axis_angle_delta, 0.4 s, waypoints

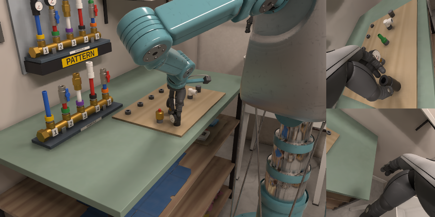R 378 -292 261, 0 0 -100, 100 0 0, 96, tips 15 -12 123, 21 106 124, 4 106 125. L 313 247 68, 0 0 -100, -87 49 0, 32, tips 15 -23 124, 21 -70 125, 4 -70 125. Base. Camera -410 901 529, 70 -57 -42, -64 -77 -1

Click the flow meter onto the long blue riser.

right position: 0.0 0.0 0.0
left position: 0.0 0.0 -0.3; rotation: 0.20 -0.92 0.33 0.4; gripper: 1.9; thumb: 0.0 -0.6 0.0; index: 0.0 0.5 0.0; middle: 0.0 0.9 0.0
base: 0.0 0.0 0.0
